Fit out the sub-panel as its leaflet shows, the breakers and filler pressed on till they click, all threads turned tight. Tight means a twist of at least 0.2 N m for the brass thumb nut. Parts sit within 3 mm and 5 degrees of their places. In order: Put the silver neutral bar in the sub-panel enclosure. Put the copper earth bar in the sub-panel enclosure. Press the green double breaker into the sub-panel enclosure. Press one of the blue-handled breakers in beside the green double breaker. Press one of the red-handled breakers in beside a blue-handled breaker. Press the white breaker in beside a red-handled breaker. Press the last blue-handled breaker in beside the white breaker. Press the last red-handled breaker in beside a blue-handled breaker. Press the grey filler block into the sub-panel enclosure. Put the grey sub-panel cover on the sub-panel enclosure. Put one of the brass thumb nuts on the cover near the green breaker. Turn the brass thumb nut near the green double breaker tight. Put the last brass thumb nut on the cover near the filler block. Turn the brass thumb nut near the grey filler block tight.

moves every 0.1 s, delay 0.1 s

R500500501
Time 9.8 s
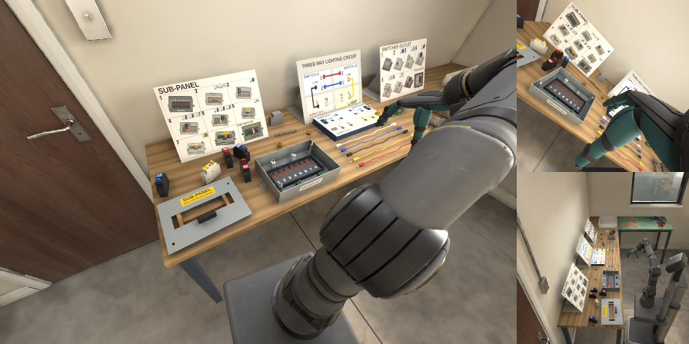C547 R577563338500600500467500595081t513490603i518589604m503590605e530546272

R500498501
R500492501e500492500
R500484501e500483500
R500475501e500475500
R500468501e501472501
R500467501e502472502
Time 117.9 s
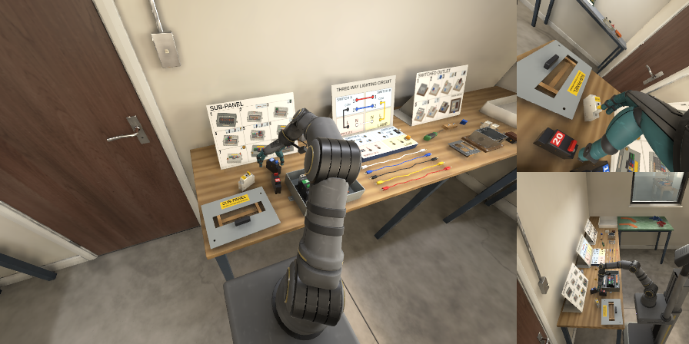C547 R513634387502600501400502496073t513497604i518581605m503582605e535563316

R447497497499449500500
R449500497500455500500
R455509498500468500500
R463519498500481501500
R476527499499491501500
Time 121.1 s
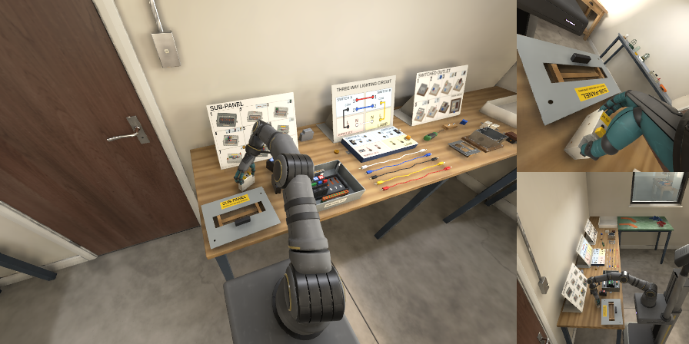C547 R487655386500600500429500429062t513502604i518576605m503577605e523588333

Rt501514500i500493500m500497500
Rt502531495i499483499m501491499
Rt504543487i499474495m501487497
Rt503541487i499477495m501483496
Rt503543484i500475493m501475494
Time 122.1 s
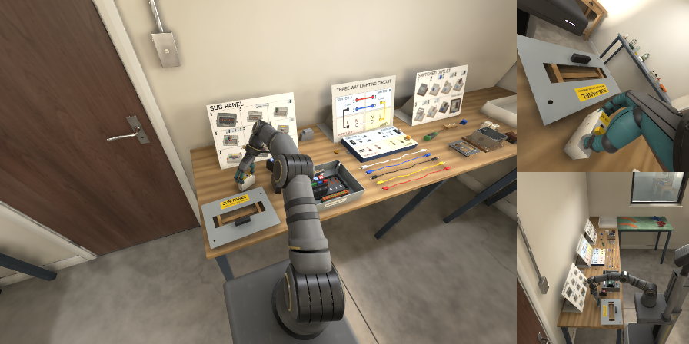C547 R487654386500600500429500429047t513511605i517566605m503576606e523588333

R501498500t500519497i500492499m500486498
R501489500t500517497i500493499
R501477500t500520496i500491499m501483497
R500458500501500499500t501528494i500487498m501481497
R500443500t502537488i500480495m501478495
R503435500501502499500t503542485i500477494m500476494
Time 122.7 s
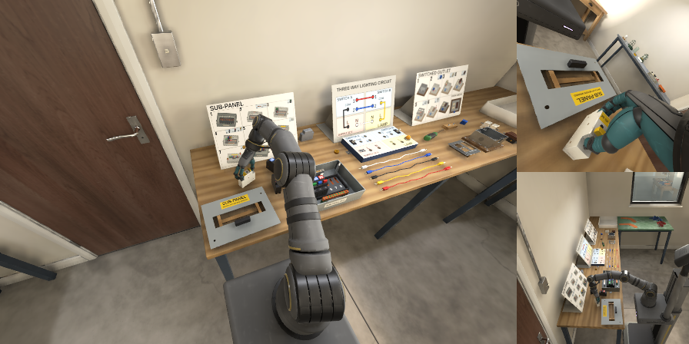C547 R488649386500600500429500429048t513510604i518566605m503575606e523585332

R509437499501506499500
R525452499500517499500t503540486i499479494
R542469498500529500500t502537488i499481495m501477495
R557485497500540500500t501532491i499484497m501482497e530455466
R566493497500547501500t500528493i500487498m501484497
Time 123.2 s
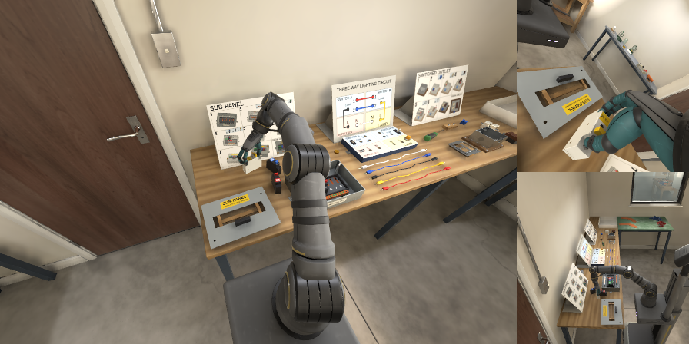C547 R496626386502600501416502446047t513511605i518565605m503575606e527574327

R570497496500550501500t500524495i500489498m500485497
R572499497499551501500t500522496i500490499
R573500496499551500500t500520497i500491499m500483497
R573500497499550500500t500521496
R572499496500550500500t501526495i500488498m501482497
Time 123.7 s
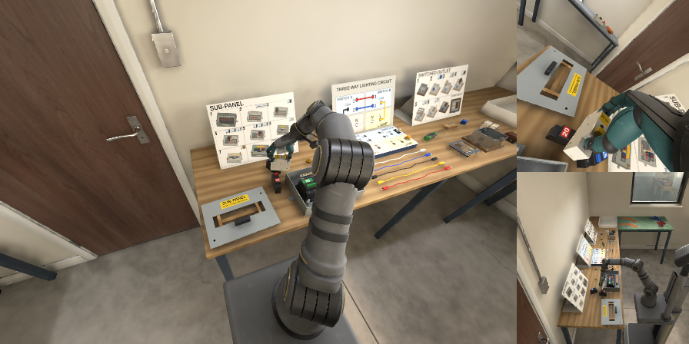C547 R521625385501600500400501506048t513510605i518566605m503575606e537559311

R572499497500550500500t502531492i500486497m501481496
R571499496500551500500t502537489i499481496m501479495
R571499497500550500500t503539488i499481495m500478495
R570500497501548500500
R567501497501544500500t503537489
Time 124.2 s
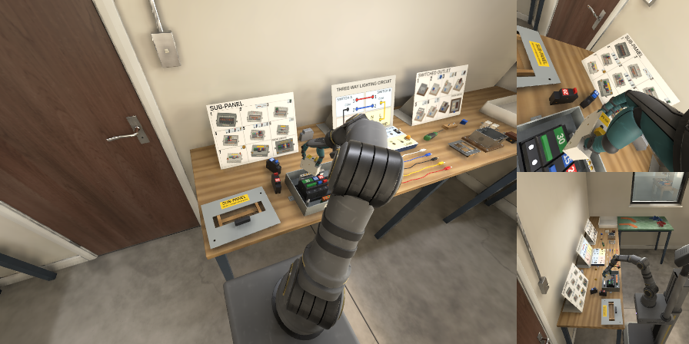C547 R554625383499600499434500575047t513510605i517565605m503575606e540553300

R559507497500533499500t502535490i500484496m501479495
R547516498500521499500t502531492i500486497m501481496
R531533499t501529493i500488498m501482496
R517547500t501527494i500489498
R506550500500501500500t501525494i500490498m500483496
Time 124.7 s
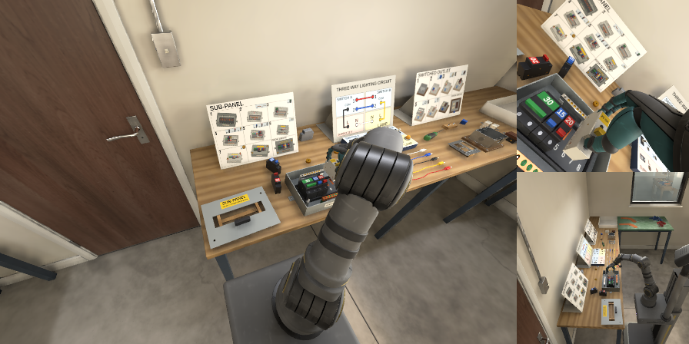C547 R574632382500600500466500594047t513510605i518565605m503575606e544554300

R501542500t501525495
R500527500
Rt501529493i500487498m501482496
Rt501531492i500486497m501481496
R499500500t501532492
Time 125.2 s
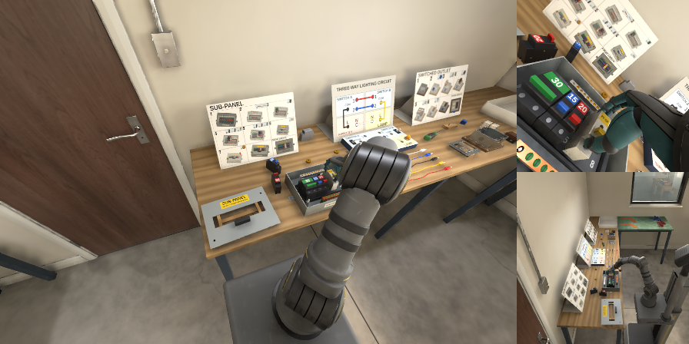C547 R575645382499600500467500594048t513510604i518565605m503575606e548558305

hold
hold
hold
hold
R499499501
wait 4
R498500500
R496501500t502531493i499487498
R494502500
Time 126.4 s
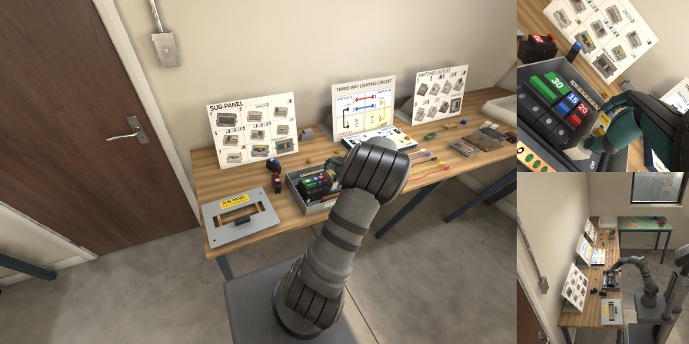C547 R575645382500600500467500594047t513510604i518565605m504575606e548558305

R494502500500499500500
R495503500
R496504500500499501500
R497505500t501530493
R498506500
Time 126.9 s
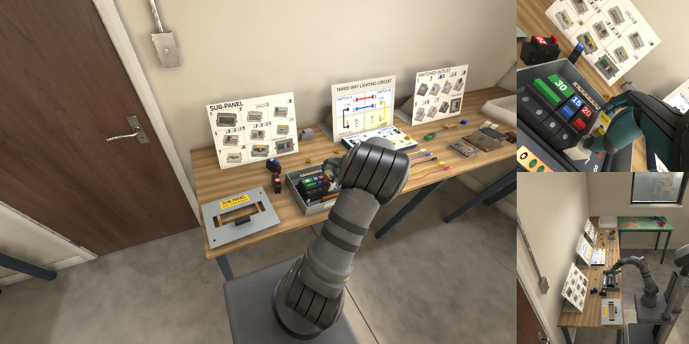C547 R573646382499600500466500594047t513510605i518565605m503575606e547557305

R499507500
R500507500
R500507500
R500506500
R500506500
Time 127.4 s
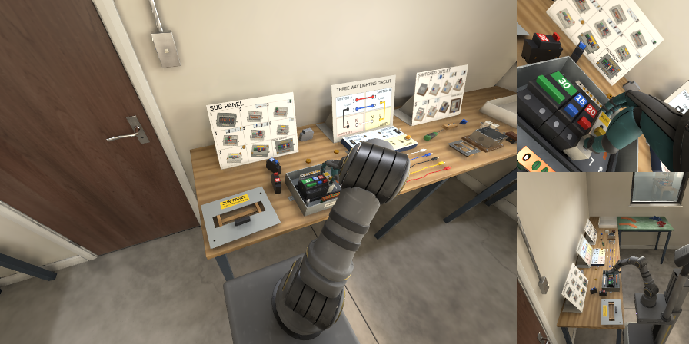C547 R572649382499600500466500594047t513510605i518565605m503575606e548558306

R500505500
hold
Rt501529493i500488498m500482496
R500502501
R500500501
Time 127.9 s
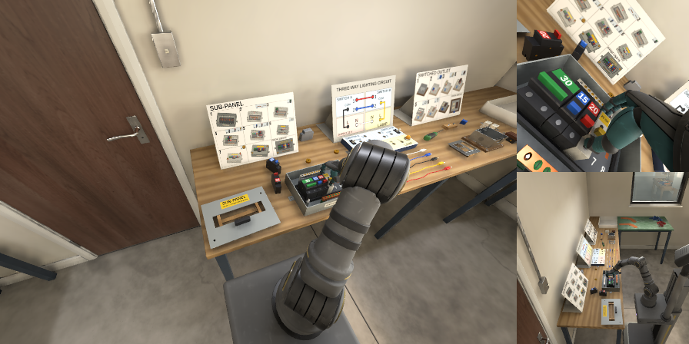C547 R572651382499600500466499594047t513510605i518565605m503575606e549559306

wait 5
R500503500t501525495i500490498m500484497
R500507500t500511499i500496499m500493499
R500509500t500499500i500501500m500501500
R500510500t500499500i500501500
R500511501t500499500i500502500m500503500
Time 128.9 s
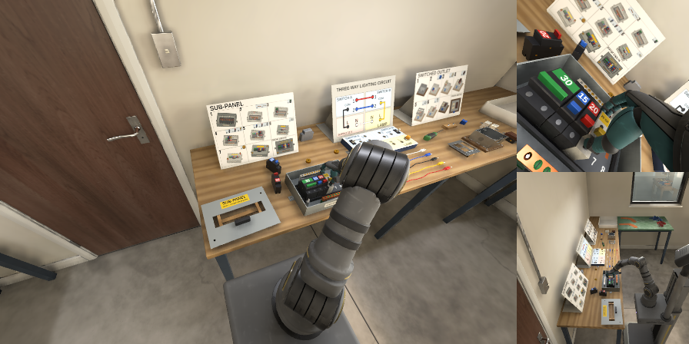C547 R573651383499600500466499594049t513509604i518565605m503575606e549559307

R500511501t500498500i500502500m500504500
Rt500497500i500503500
Ri500504500m500503500
Rt499497500i500505501m500500501
Rt499496500i500506501m500498500
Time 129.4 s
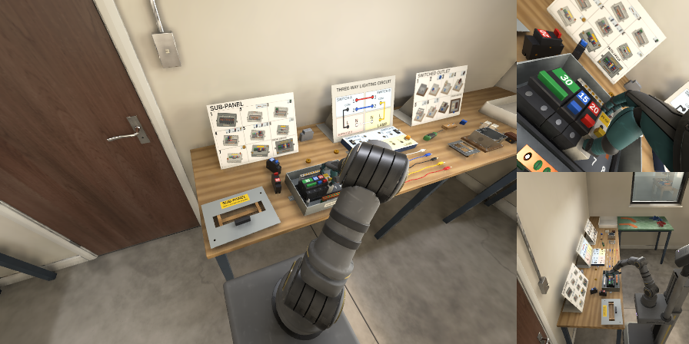C547 R573651383499600500466500594052t514508604i518566605m503579606e549559307

R500511500500500500500m500496500
Ri500507501m500495500
R500510500t499488500i499516500m500502500
R500509500t499482499i499524498m500508499
R500500500t499481499i499527498m500510499
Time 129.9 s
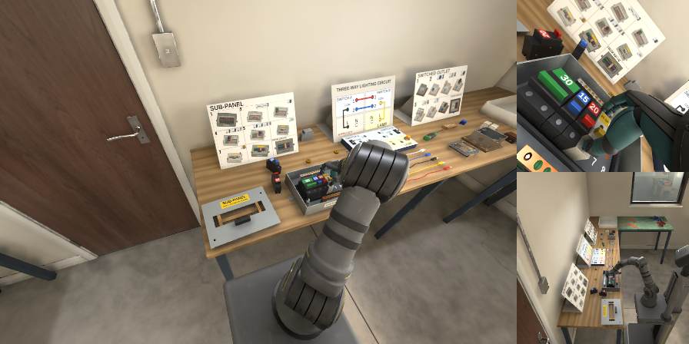C547 R573651383499600500466499594052t513507604i518566605m503576606e549559307

R500487501t499488499i499527496m500505499
R497470504t500502501i500514497m500499500
R494453503500499499500t500507501i500494501
R484454507500496499500i501488503
R469467515500493500500
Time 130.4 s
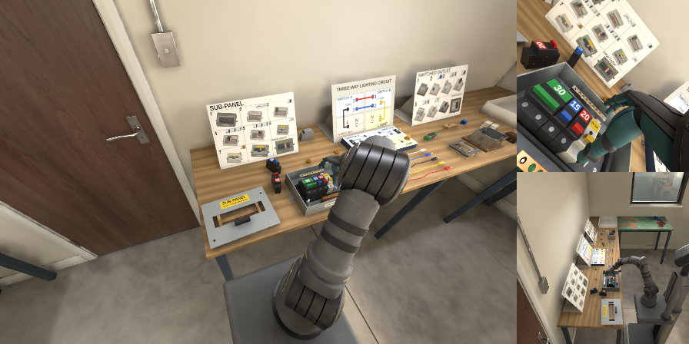C547 R571642383499600500465500594078t513495604i517589604m503582605e547557304

R455482522499490500500t500501500
R445492527499488500500
R441498529500487500500i500499500
R439500530500487500500
R438501529501486500500
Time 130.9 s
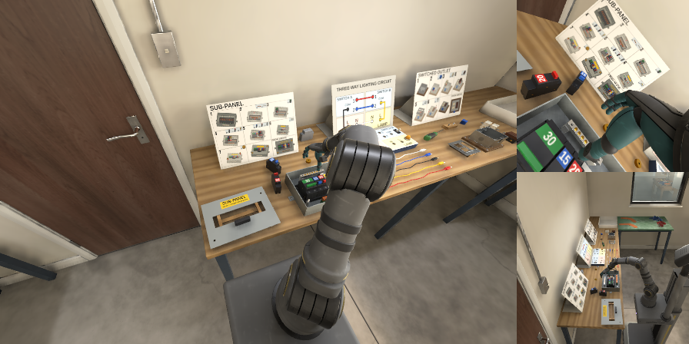C547 R552636392499600499452500588073t513497604i518582605m503582605e541556305

R438500529500486500500
R439500529501486500500
R440500530500487500500
R446507527501489500500
R457518523501491500500
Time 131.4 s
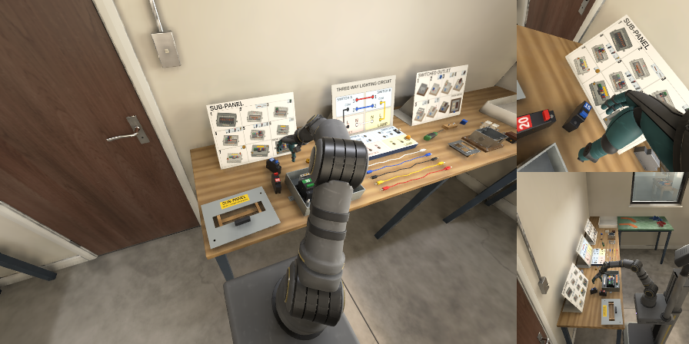C547 R527636404500600499436500577073t513497604i518582605m503582605e536560313

R473527516501494500500
R486531509
R495526504
R499516501500500500500
hold
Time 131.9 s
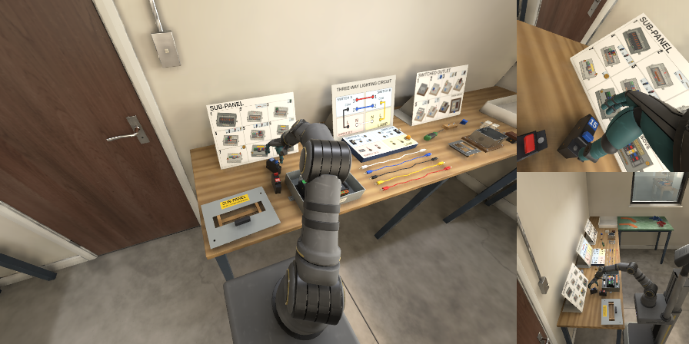C547 R518646409500600500431500572073t513497604i518582605m503582605e534567321

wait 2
R500500500
Rt500503500i500496500m500497500
R500501500t500509500i500490500m500492500
R500503501t500512500i500487500m500488500
R500511501t500512500i500488500m500488500
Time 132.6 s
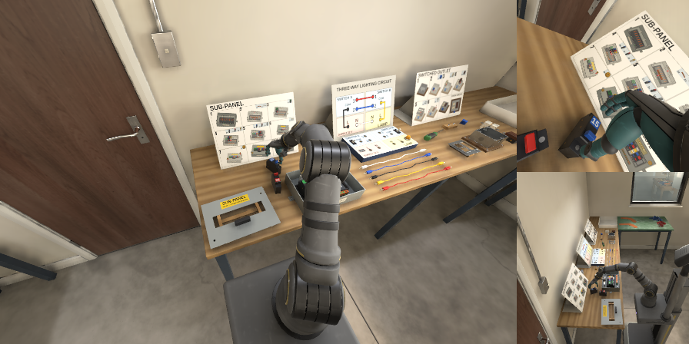C547 R518647409500600500431500572062t513502605i518575605m503577605e534568321

R500518501500499500500t500510500i500494500m500495500
R500521500t500504500i500496500m500495500
R500519500t500499500i499500500m500499500
R500514499t500505500i500495500m500497500
R500508500t501508499
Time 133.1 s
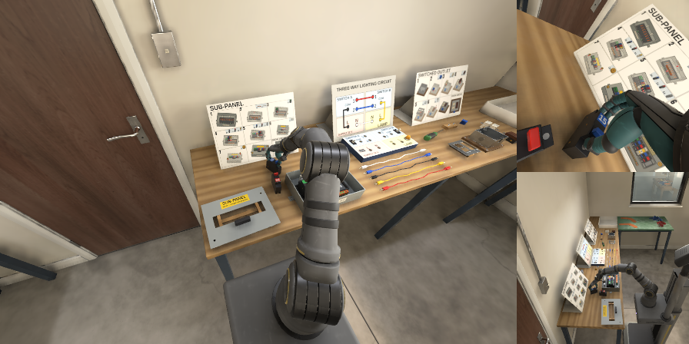C547 R518653409500600500430500572046t513510605i518568605m503568605e535570323

Rt501510499i500493499
Rt501511498i500493499m500497499
Rt501512499i500492499m500496499
Rt500514498i500491499m500496499
Rt501515498
Rt501516498i499490499m500495500
R500502500500500500500t501517498i499489499
Rt501518497i499488498m500495499
